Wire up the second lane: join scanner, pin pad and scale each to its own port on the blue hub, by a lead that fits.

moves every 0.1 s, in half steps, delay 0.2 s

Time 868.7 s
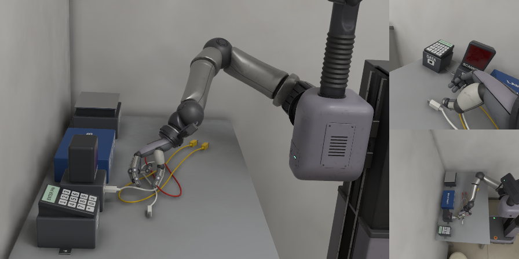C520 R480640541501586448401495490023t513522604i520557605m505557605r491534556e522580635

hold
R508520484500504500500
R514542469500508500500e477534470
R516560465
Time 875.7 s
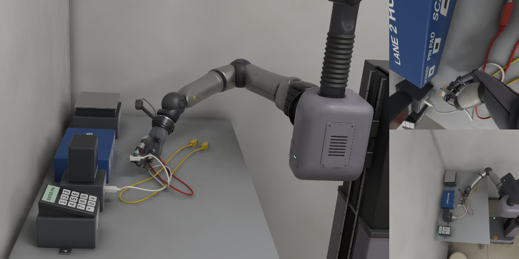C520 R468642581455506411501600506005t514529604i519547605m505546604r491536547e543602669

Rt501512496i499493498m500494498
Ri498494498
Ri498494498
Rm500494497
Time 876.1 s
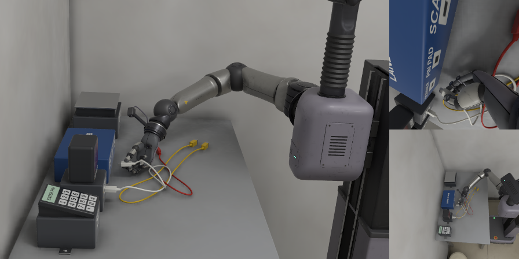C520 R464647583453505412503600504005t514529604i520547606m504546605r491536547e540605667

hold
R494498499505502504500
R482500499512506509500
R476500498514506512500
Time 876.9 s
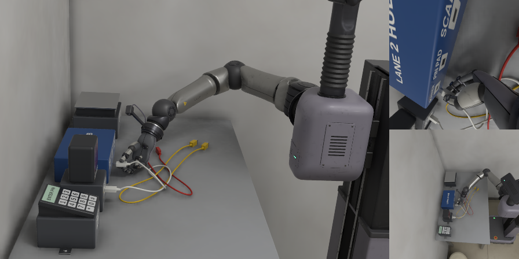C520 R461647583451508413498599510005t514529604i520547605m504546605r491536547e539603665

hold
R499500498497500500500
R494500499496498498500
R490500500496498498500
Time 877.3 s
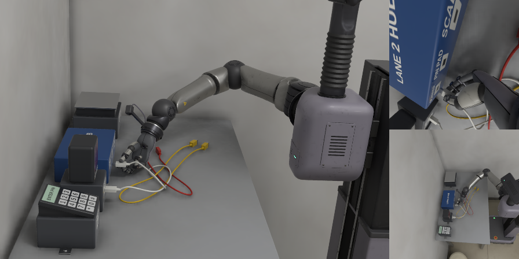C520 R460647583450508414498599511005t513529604i520547605m504546605r491536547e538603665

R489500498
R488498497
R489498496
hold
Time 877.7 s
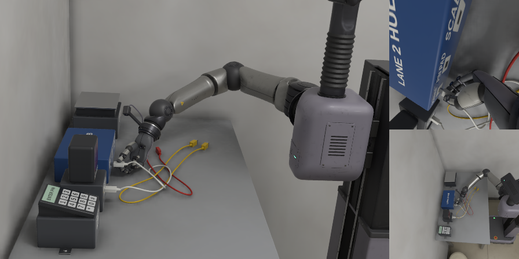C520 R459648583451507413499600509005t513529604i520547605m504546605r491536547e538604665

Rt500514495m500494496
Rt500516494i499493497m500493496
Rt501518493i499492497m500492496
Rm500491496
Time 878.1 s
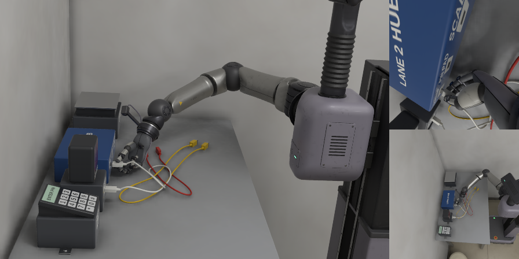C520 R458648583451507413499600509005t512529604i520547605m504546604r491536547e537604664

hold
Rt503529486i497486494m500486492
R498498497498504501500t507540473i495479489m499479486
R496498495t507541472i495478488m499479485
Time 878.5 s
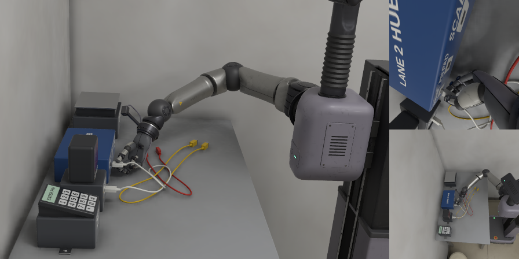C520 R458648583451507413499600509005t512529604i520547605m504546605r491536547e537604664

R495498496498504501500t507541471i495477488m499478485
R492496496
R489494496
R486494495
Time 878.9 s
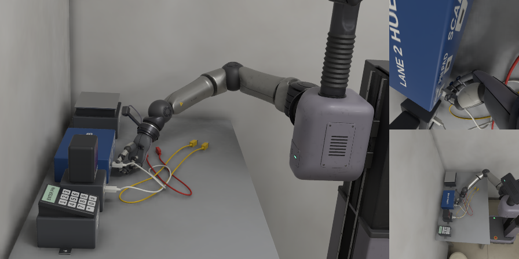C520 R458648583450506414499600508003t512531603i520547605m505546604r491536547e537604664

R485492494
R485492494
Rt507540472i495476486
hold
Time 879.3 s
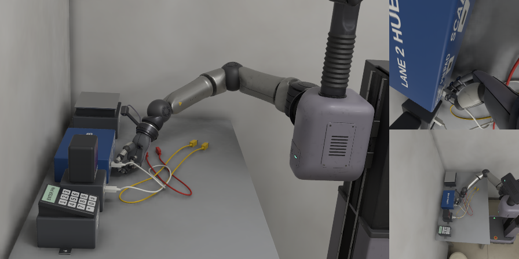C520 R457647583450507414499600508003t512531603i519547606m505547605r491536547e536604663

R491494494
hold
hold
R489492496
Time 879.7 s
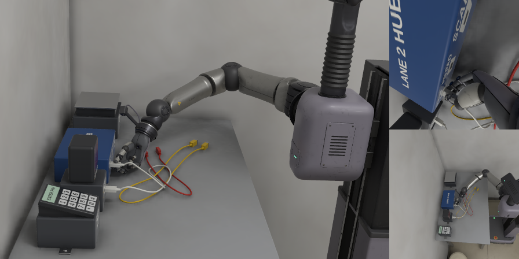C520 R456647583450507414500600508003t512531603i520547605m505546604r491536547e536604663

R488492494
R485490494
R484490492
R488492494
R494494495t508540471m498478486
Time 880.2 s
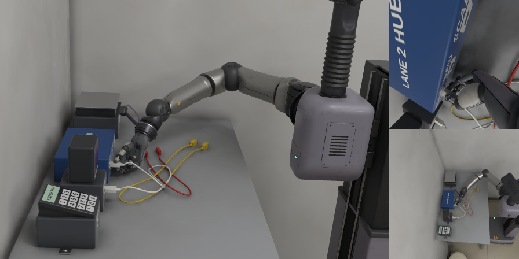C520 R456647583450507414500600508003t512531603i520547605m505547604r491536547e535604663

R495496496
R498496497
R500498497
R504500499
R504500499
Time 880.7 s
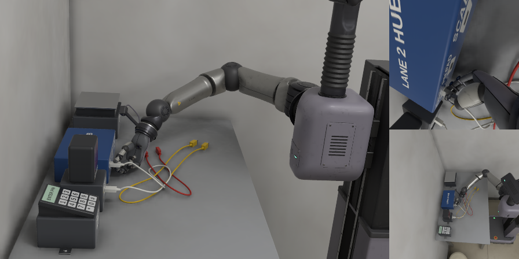C520 R456647583450507414499600508003t513531603i520547605m505546605r491536547e536604663

hold
Rt505536477i495480489m498481489
Rt503531483i496483492m498485491
hold
Rm498484491
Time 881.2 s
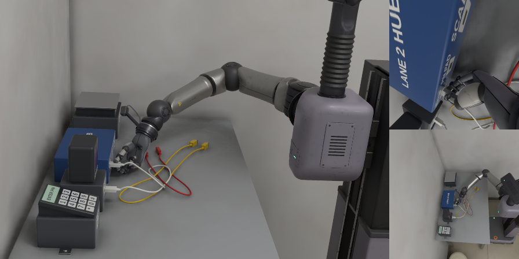C520 R457648583450506414499600508004t513531604i520547605m506546605r491536547e536604663

hold
Rt502525488i497487494m498488493
R502498499t500509497i499495498m499496498
Rt500499500i500501500m500501500
R499496498503500500500t500498500i500502500m500502500
R499494498508500501500t500497500i500503500m500503500
R502494499514500502500t500497500i500504500m500504500
R505492504521500502500t500495500i500507500m500507500r500499504
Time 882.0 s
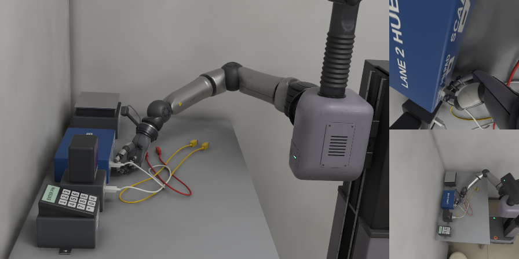C520 R457648583450507414499600509009t513528604i520549606m507548605r491536547e536603663

R510492510527500502500i500505500m499506500
R515490516531500502500t499498500m499504500r500499504
R518488521538500501500r500499504
R520484527544500502500m499500500r500499504
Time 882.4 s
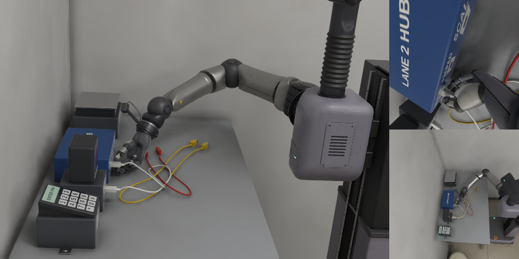C520 R457647584450517415498598521019t513523604i520555606m507555605r491535550e536599663

R523476528548500504500r500499504e503470498
R522470526546502505500
R516476518532502503500
hold
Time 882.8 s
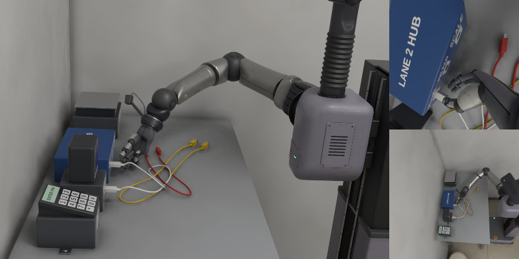C520 R461645588450536422497590544020t512523604i520556606m506556605r491534555e537594663

R503494500507500500500
hold
hold
hold
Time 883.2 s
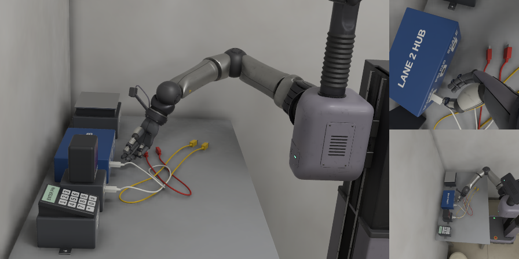C520 R462643591449544426496585553020t512523604i520556606m505556605r491534555e537592663

R516480508t500498500i500501499m500502500
R532460519501502502500
R547450529504514505500i500501500
R555454533506530508500
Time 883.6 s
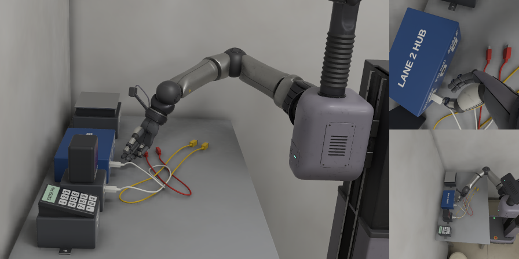C520 R463642591449545427496584554021t512523604i520556605m505556605r491534555e539592664

R557466535507540510500
R552476536507546510500
R549482535506546511500
R548486537504548509500
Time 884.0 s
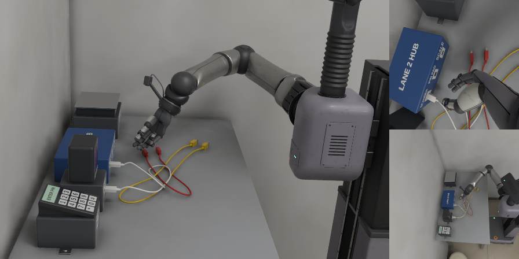C520 R471635597436544437502582557023t512521604i520557605m505557605r491534555e546590669

R547488535502548506500
R545490536500548503500
R542492536496548498500
R541494534495548494500
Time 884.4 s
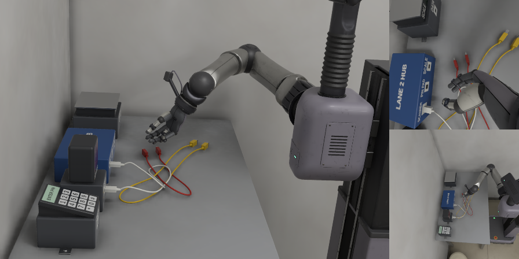C520 R479632604420542458513582556023t512521604i520557605m505557605r491534555e549590671

R538496534496548491500
R538498534495546486500
R535498533495546484500
R534498532494544482500
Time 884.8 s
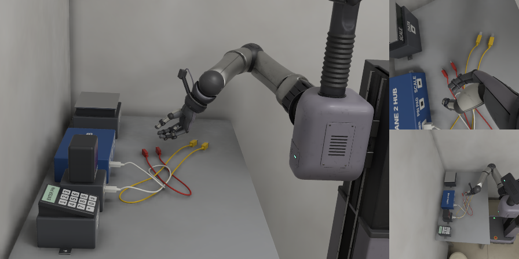C520 R485632611412544480530582548023t512521604i520557605m505557605r491534555e550589671

R530498530493542478500
R529498528494540475500
R526498528494540472500
R525500526496538471500
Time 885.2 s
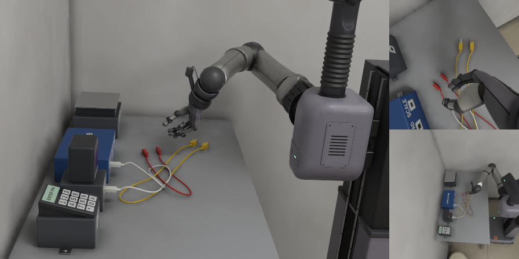C520 R491632617415553500550579535023t512521604i520557605m505557605r491534555e551588671

R522500526497538470500
R522500526497536467500
R519502526497534467500
R518502524499534466500
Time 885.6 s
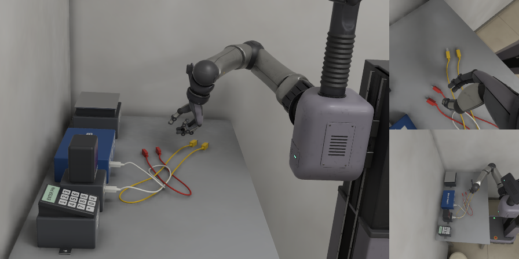C520 R495632623427567516568570519023t512521604i520557605m505557605r491534555e550587670

R516504525499534466500e487504492
R515502524501532464500
R514504522499532463500
R514504522501530462500e484486485
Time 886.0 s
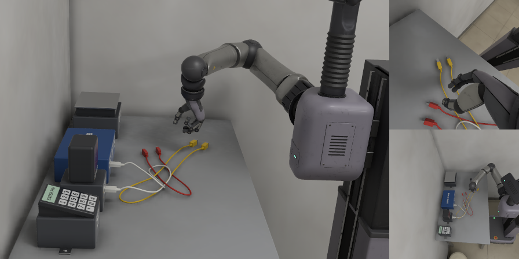C520 R499633627443578526582557506023t512521604i520557605m505557605r491534555e548587669

R513506520504530462500e484478482
R513504520505530464500e484474479
R513506520507530462500e482480479
R511506522505530461500e480480477
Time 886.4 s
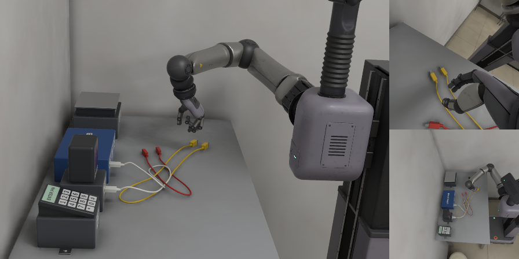C520 R502635632470589535593536488023t512521604i520557605m505557605r491534555e545584666

R510508520507528462500e478480474
R509510518507528462500e476480471
R509510518508528461500e472486469
R509512518509526463500e470488467
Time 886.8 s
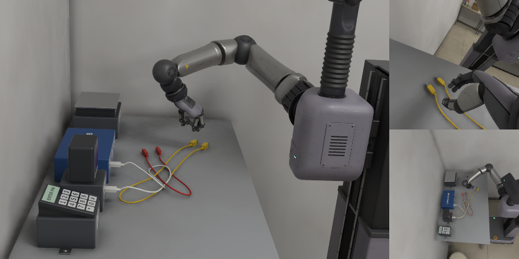C520 R504636635493591540595518475023t512521604i520557605m505557605r491534555e542582663

R509516518509522468500e474494472
R509520516506518475500e480498480
R507516510
hold
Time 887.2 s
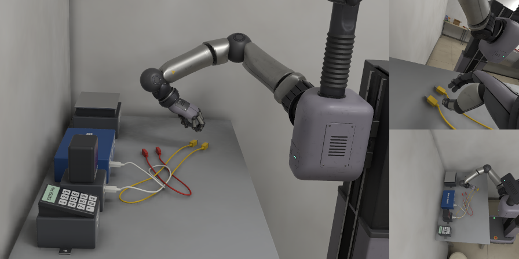C520 R507639639521587544592498460023t512521604i520557605m505557605r491534555e537580657

R503502500
hold
hold
R502520516500504500500t500502500i500498500m500499500e499500498
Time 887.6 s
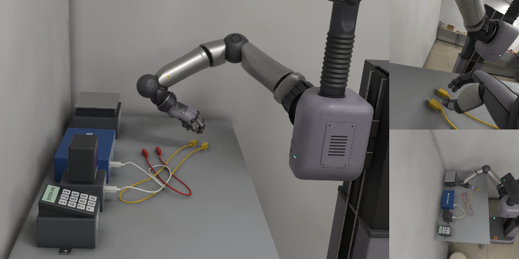C520 R508640640527586544590494457023t512521604i520557605m505557605r491534555e536580657

R503542530500506500500t501508499i499495499m500496499r500500499e497504500
R503558533t500503500i500498500m500499500r501500500
R501562524500504500500t501509498i499495499m500495499r500500499
R501554512t500498501i500501501m500500501r500500501
R501542504
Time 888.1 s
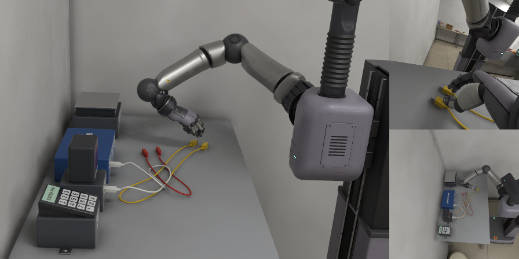C520 R508646644528586543589494454016t513526604i520553605m505555605r492534555e536580657

R501524502
Ri500501500
R502502499
hold
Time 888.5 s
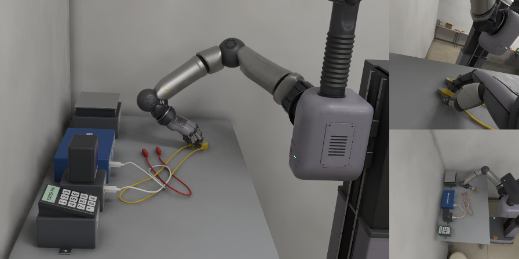C520 R508654645529586543588494453017t513525605i520554606m506555605r492534556e534584657

hold
Rt500506500i500494500m500495500
hold
Rt500506500i500494500
Rt500501500i500498500m499495500
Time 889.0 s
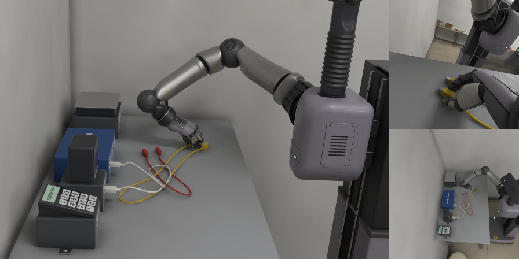C520 R508654645529586542588494454014t513526605i520552606m506554605r492534556e534584657

Rm499495500
Rt500504499i500496499m499499500
Rt501512497i499493498m500496498r500500499
Rt502520493i498490496m499494496r500500497
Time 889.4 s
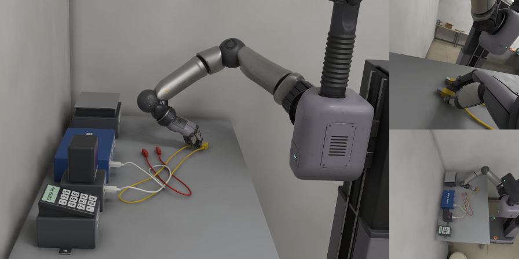C520 R508654645529586542588494454011t513527605i520550606m506551606r492534556e534584657

Rt503523490i498488495m499490495
Rt502522491m499491496
Ri498487495r500500498
Rr500500498
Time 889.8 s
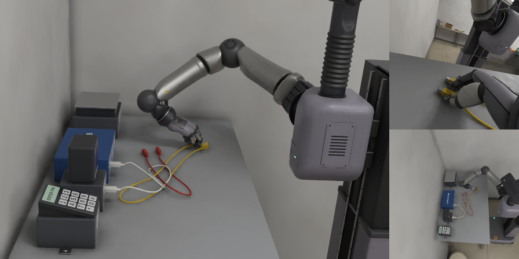C520 R508654645529586542588494454008t513530605i520549606m505551605r492534553e534584657

Rr500500498
hold
Rr500500498
hold
R499496496
R499480488500496503500t503521491r500501498
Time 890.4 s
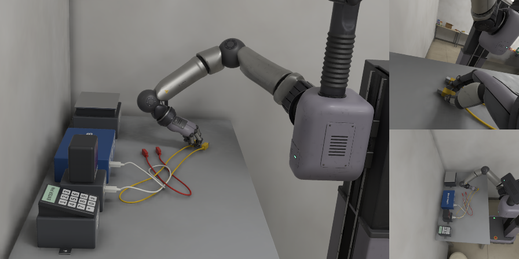C520 R508654645529586543588494454008t512530605i521549606m505551605r492534550e534584657

R495460476496492508500
R494448462492484516500t503515495i497491497m500493498r500501498
R493448450488476524500r500501499
R492456443486470528500m500493497r500501499
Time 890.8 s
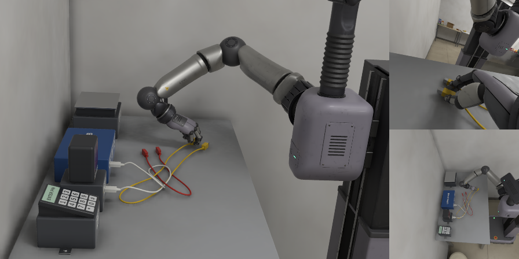C520 R507649643524588542590496457008t512530605i521549606m505551605r492535548e535581657

R490464437484468529500r500501499
R489470433483466530500
R487474430482466529500t503518493i498489496
R489478428482466529500t503520493i498488496m499493497
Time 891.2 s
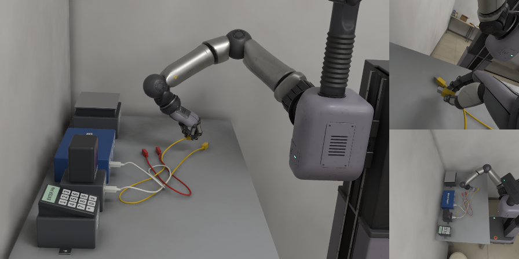C520 R504643633502593537596509474008t513529605i520549606m506550605r492536547e538576657

R487480427482466529500t503522491i498488495m499492496
R486482425482466529500
R487484422482466529500i498487495
R485486421482466529500
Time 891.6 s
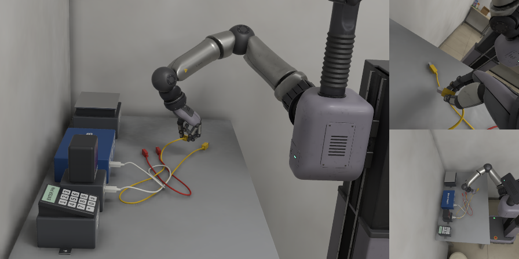C520 R501640621479595525597523491008t513529605i520549606m506550605r492536547e539572655

R484488419482466529500
R483488418479466528500
R485490416479466528500
R483492415480466527500
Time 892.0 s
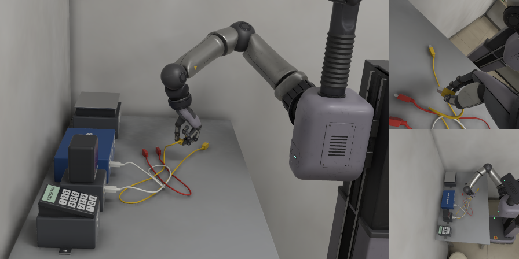C520 R498638609463592512593537505008t513529605i520549606m506550605r492536547e539570653

R484494412480466527500
R481494409480466527500
R480494407479466528500
R479496406478466527500e479504476
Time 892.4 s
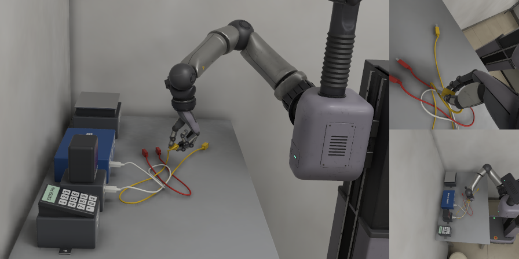C520 R495637594448585493583552517008t513529605i520549606m506550605r492536547e537568650

R479498403478466527500t503516495i498490497m499494498e477506472
R480500400478466527500
R477502397478466527500t503517494i498490496
R478502394476466525500m500493497
